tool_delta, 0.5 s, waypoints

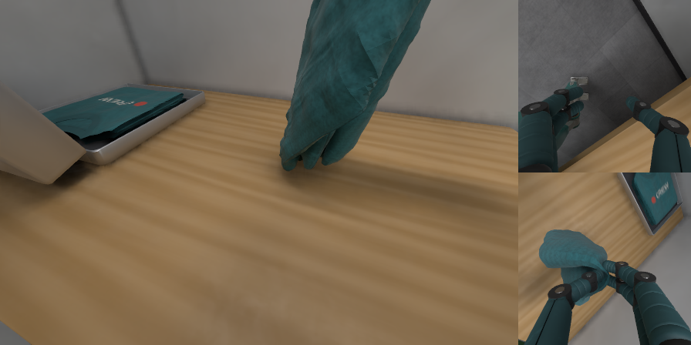R 121 -139 324, -31 92 26, -50 -39 77, 0, tips 0 -7 145, 12 5 147, -12 5 146. L -362 172 -68, -1 100 1, -42 -1 91, 61, tips 0 40 146, 12 -38 146, -12 -38 147. Base. Head -25 40. Camera 254, 0 64 77, 100 0 0

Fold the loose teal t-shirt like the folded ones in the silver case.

R497502486497488530500t500528482i500476486m500476486 Lt500500500i500500500m500499500
